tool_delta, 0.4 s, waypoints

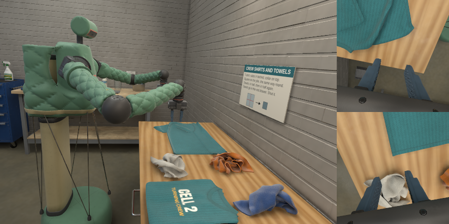R 73 353 1214, 0 100 0, 99 0 14, 44. L -28 323 1775, 0 100 0, -99 0 -14, 44. Base. Camera 1387, 2 24 97, 100 -7 0

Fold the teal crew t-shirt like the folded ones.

R503508557500500500500 L526512568500500500500
